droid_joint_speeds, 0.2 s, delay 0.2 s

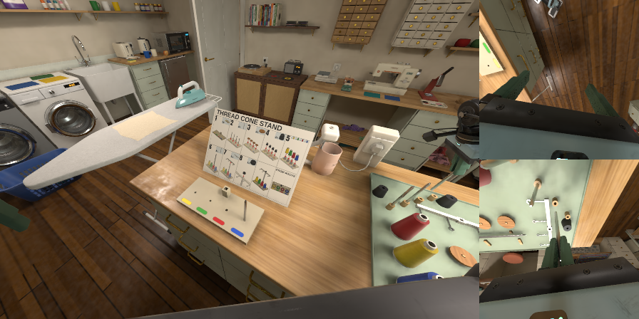R joints 124 65 -122 48 -96 85 -86, 439 -749 192, -16 -34 -93, 92 -39 -1, 7. L joints 134 89 -88 132 -68 111 -107, 280 396 311, 0 0 -100, -43 90 0, 110. Torso joints 478. Base. Camera 147 -8 565, 74 -7 -67, -10 -100 0

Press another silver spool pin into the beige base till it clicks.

[0.30, 0.00, 0.11, 0.57, -0.02, 0.61, 0.89, 1.00, 0.00, 0.00, 0.00, 0.00, 0.00, 0.00, 0.00, 0.00, 0.000, 0.000, 0.000, 0.00]
